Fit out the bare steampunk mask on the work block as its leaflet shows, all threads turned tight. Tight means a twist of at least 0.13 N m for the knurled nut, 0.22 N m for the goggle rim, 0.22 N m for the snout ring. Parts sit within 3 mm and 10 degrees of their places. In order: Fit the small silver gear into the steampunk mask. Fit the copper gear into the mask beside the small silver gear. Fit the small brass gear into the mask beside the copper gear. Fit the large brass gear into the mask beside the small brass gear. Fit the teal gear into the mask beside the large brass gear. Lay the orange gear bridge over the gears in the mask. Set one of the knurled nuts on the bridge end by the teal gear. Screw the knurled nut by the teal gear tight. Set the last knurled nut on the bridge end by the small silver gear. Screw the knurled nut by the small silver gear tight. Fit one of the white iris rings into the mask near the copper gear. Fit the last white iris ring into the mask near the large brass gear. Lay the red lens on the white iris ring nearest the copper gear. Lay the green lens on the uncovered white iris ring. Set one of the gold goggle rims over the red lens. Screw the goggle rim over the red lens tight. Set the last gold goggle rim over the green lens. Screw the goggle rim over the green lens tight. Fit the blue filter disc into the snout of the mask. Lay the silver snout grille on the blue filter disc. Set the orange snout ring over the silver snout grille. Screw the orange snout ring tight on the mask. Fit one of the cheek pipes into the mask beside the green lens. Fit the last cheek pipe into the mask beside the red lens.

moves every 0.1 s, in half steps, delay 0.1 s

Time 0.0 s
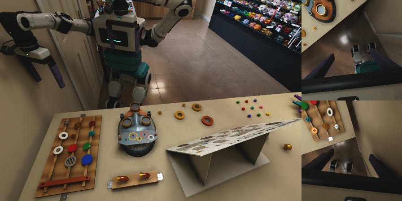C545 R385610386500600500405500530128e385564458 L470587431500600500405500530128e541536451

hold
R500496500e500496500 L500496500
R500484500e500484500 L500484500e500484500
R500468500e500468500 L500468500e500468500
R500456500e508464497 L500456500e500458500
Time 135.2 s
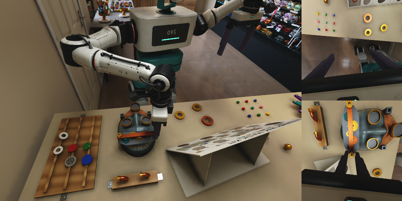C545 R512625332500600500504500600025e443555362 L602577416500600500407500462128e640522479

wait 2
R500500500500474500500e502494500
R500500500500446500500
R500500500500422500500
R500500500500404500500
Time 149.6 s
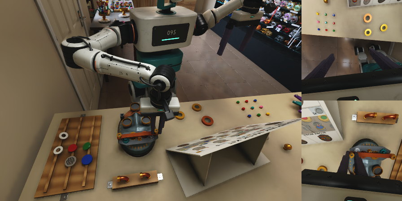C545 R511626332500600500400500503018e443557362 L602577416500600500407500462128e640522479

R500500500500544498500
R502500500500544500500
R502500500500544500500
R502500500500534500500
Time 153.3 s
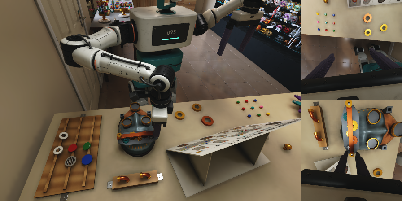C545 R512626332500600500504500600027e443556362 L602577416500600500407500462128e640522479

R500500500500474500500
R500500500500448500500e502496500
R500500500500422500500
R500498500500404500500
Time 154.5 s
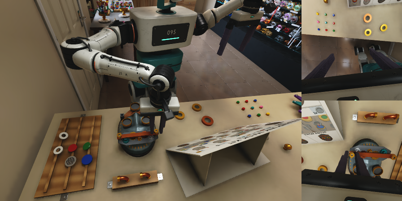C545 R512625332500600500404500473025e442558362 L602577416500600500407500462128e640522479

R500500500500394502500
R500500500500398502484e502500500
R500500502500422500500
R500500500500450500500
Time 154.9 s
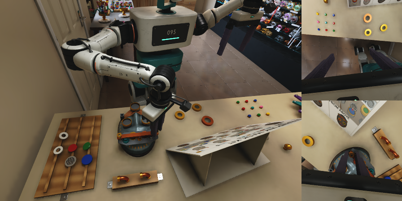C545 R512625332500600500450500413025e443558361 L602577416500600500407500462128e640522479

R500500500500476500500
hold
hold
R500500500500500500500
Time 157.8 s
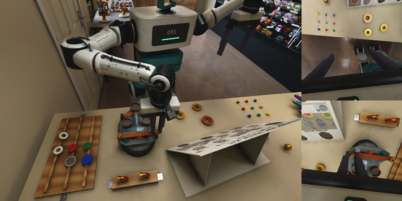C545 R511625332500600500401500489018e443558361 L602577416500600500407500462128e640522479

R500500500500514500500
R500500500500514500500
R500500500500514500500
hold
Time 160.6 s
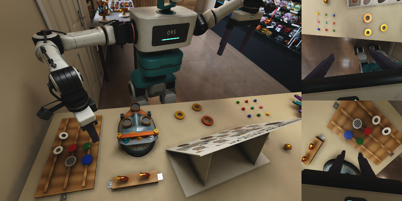C545 R444626325500600501445500584046e403562388 L602577416500600500407500462128e640522480

R399538489498544500500
R401538489498542500500
R403538489500540502500
R409538488500530502500
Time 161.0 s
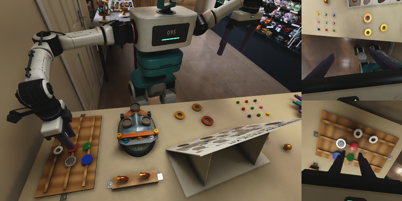C545 R421635322500600500475500597046e399565394 L602577416500600500407500462128e640522480

R419538491498518502500
R443534495498510500500
R470528497500504500500
R490516497
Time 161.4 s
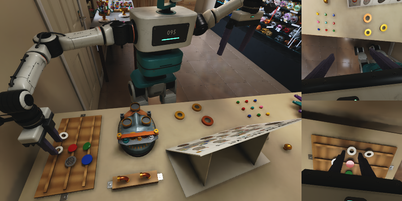C545 R408643321501600500485500599046e398566395 L602577416500600500407500462128e640522480

hold
R500498500
hold
hold
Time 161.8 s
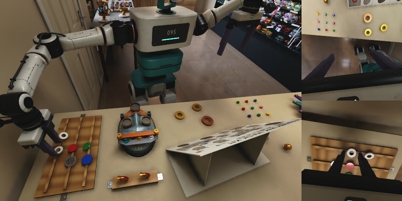C545 R408643321500600500485500599046e398566394 L602577416500600500407500462128e640522479

hold
R500510500
R502520500
R502522500
R500518500
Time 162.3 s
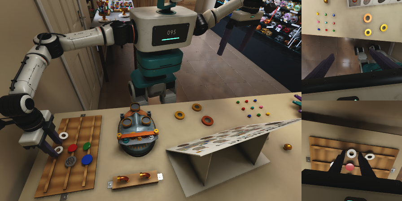C545 R408646321500600500485500599046e399567394 L602577416500600500407500462128e640522479

R500510500
hold
hold
R500500500500500500484
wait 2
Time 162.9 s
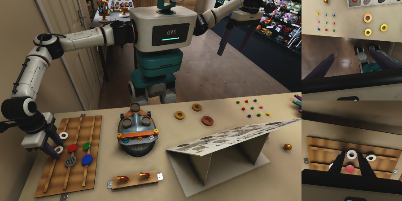C545 R408648321500600500485500599046e399567394 L602577416500600500407500462128e640522479

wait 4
R500500500500500500494
hold
hold
R502480500
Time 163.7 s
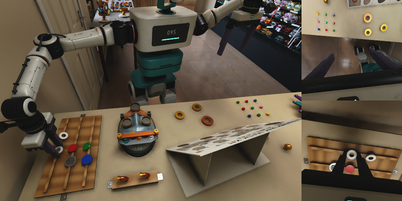C545 R408648321500600500485500599035e399567394 L602577416500600500407500462128e640522479

R506460501
R529450509500496500500
R554450519500490500500
R579454525500480500500
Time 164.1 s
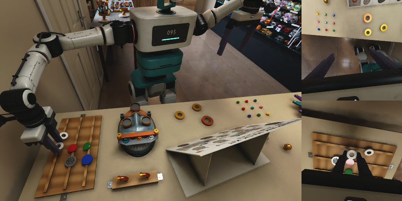C545 R415638323500600499481501598035e397566396 L602577416500600500407500462128e640522479

R591460530502470500500
R597464531502462500500e507490491
R599464531502456500500e509486485 Le500496500
R599464533502454498500e514488479
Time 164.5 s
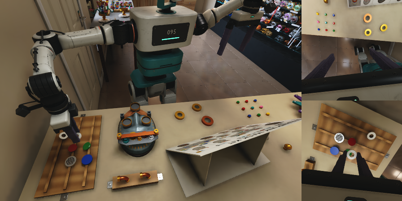C545 R436629329499600499454500589035e398564395 L602577416500600500407500462128e640522479

R597466533502456498500e520488474
R597466531502456500500
R597468531500456500500
R597476531502456498500
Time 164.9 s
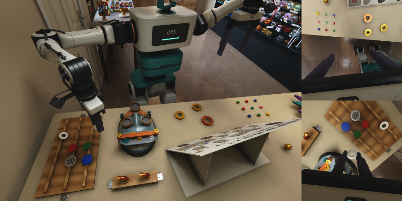C545 R458621337499600499427500568035e403561388 L602577416500600500407500462128e640522480

R593484530502460498500
R574492523502468498500
R558496517500474498500
R554498517500478498500e524490478
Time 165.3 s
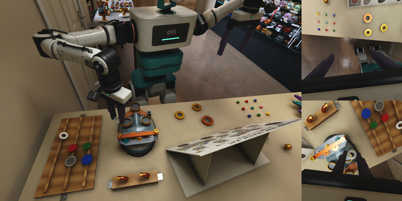C545 R475619342500600500412500547035e410559380 L602577416500600500407500462128e640522480

R558502519500476500500e532486473
R568504522500472500500e543488466
R574506523500472500500e545488466
R562508520500480498500e540494472
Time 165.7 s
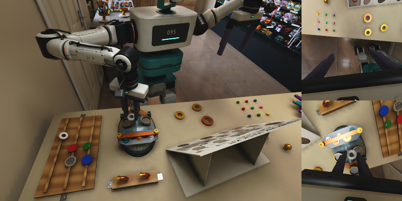C545 R489620347499600500404499528035e419556373 L602577416500600500407500462128e640522480

R545508514500490498500
R541516512500494498500
R541526512500494500500
R527532510
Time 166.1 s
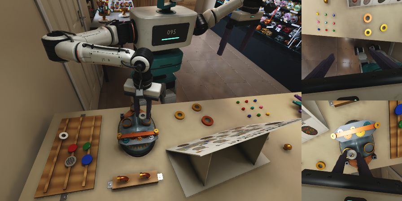C545 R499624350500600500402500521035e427557368 L602577416500600500407500462128e640522480

R512532503
R502522502
hold
hold
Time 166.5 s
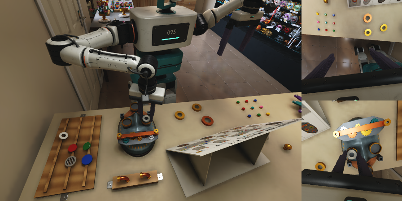C545 R501628351500600500402500521035e428558367 L602577416500600500407500462128e640522480

hold
R500502498
R498504498
R498506500
hold
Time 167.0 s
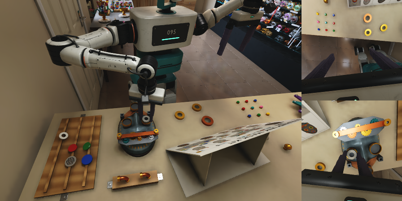C545 R501629350500600500402500521035e428559368 L602577416500600500407500462128e640522480

R500504500
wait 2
R500500500500500500510
R500500500500500500507
hold
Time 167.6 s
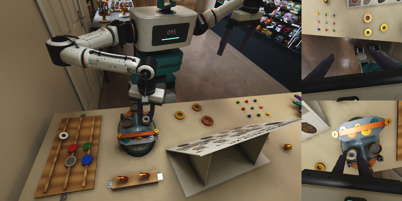C545 R501629350500600500402500521035e428559367 L602577416500600500407500462128e640522480

hold
hold
hold
R500496500
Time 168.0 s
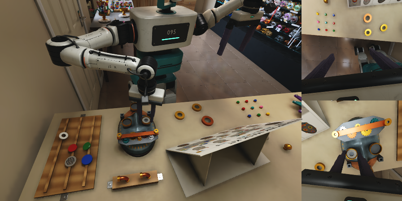C545 R501629350500600500402500521042e428559367 L602577416500600500407500462128e640522480

R498482498
R492468499
R465468495498504500500
R437476490496510500504
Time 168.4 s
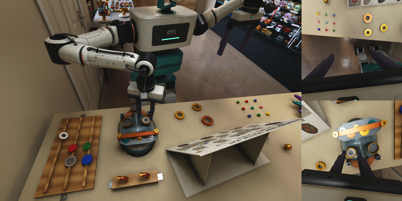C545 R497624350500600499402500522042e425557369 L602577416500600500407500462128e640522480

R412486486492524503500
R396496483489536507500e429504555
R390500484485542509500e433508558
R390502484485546509500e443512557
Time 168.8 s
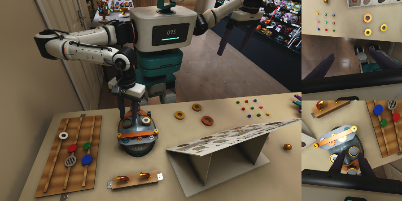C545 R475622346495599491411500545046e409559381 L602577416500600500407500462128e640522480

R390508484485548511500
R390514484485548515500
R390522486488548517500
R392530486490548517500
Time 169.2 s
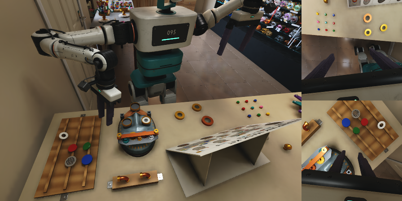C545 R451625343481597485434499575046e400563392 L602577416500600500407500462128e640522480

R392532488490548517500
R393534490491548517500
R395534490494546519500
R397534489494544519500
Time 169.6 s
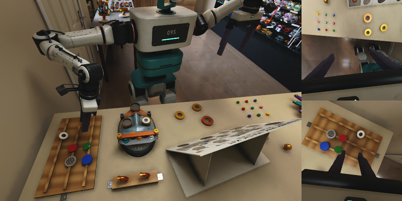C545 R427633340463592489466497594046e396566398 L602577416500600500407500462128e640522480

R405536491495534514500
R417538494499522508500
R445536495498510504500
R474532496498502502500
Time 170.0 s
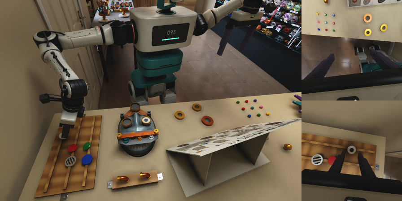C545 R409641339455589496485497599046e395567401 L602577416500600500407500462128e640522480

R492520499
hold
hold
hold
hold
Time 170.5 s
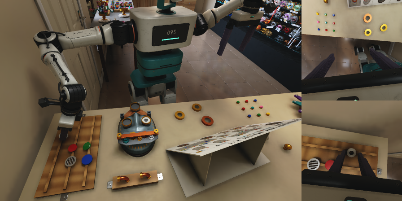C545 R408644339455589495484498599046e395567401 L602577416500600500407500462128e640522480

hold
R496508498498500500500
R492516497
R490518499498500498500
R492516499
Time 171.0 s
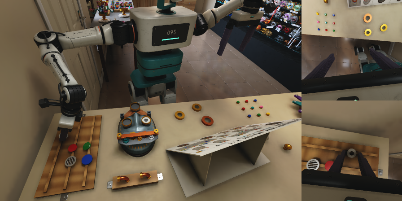C545 R407646338455589494484499599046e394567402 L602577416500600500407500462128e640522480

R496510500
hold
hold
R500500500500500500485
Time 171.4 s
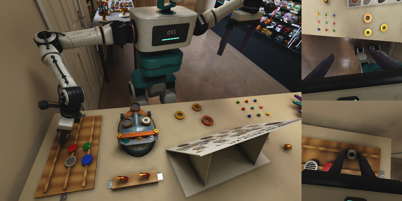C545 R406648338456589494484499599046e394568402 L602577416500600500407500462128e640522480

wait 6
R500500500500500500493
R500500500500500500504
hold
hold
hold
hold
hold
R500480500
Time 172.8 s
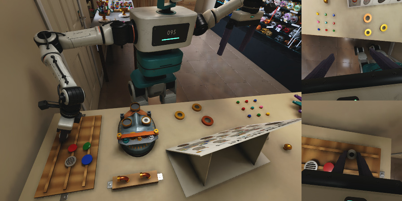C545 R406648338456589494484499599035e394568402 L602577416500600500407500462128e640522480

R504460500
R524452502500500498500
R547452506502502496500
R573458507501502490500
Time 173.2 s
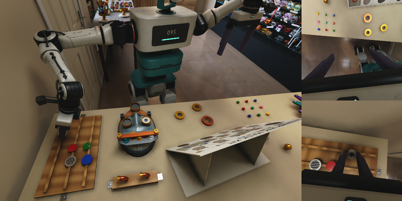C545 R409639339457590493484500599035e394567402 L602577416500600500407500462128e640522480

R595464511503500484500
R604468515504500480500
R606470512504500478500e519484468 Le500498500
R606470512504500476500e521482468
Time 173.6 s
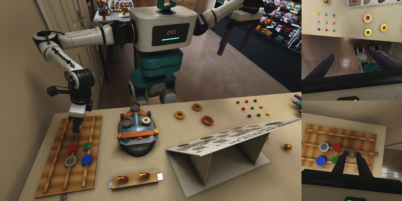C545 R430631341468595495485500599035e398565395 L602577416500600500407500462128e640522480

R608468512504500476500e521484468
R608470514504500476500e523486468
R606474512504500476500e525486468
R597480511504500478500e525486470
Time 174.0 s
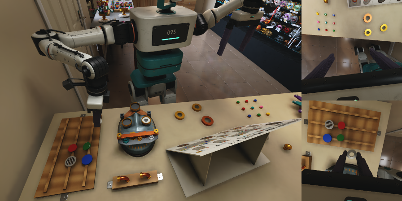C545 R454624344486599498485500599035e403561388 L602577416500600500407500462128e640522480

R585486510504500482500
R565494508503500488500
R545500506501500492500
R543510504499500494500
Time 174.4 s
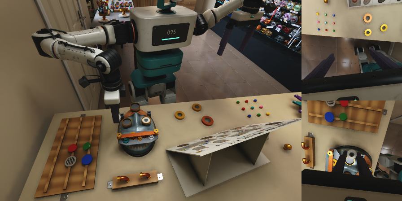C545 R471622346497600500485499599035e408559382 L602577416500600500407500462128e640522480

R545518506500500496500
R530528503
R512532501500500498500
R502520500
